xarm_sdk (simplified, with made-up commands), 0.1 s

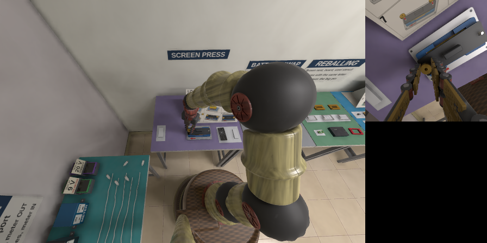R 442 111 764, 0 0 -100, -55 -83 1, 22. Camera 44 187 1505, 53 -4 -85, -8 -100 0
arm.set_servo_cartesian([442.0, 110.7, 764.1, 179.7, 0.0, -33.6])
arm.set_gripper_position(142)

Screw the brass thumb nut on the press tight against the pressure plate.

arm.set_servo_cartesian([442.8, 111.4, 764.6, 179.6, 0.0, -62.6])
arm.set_gripper_position(116)
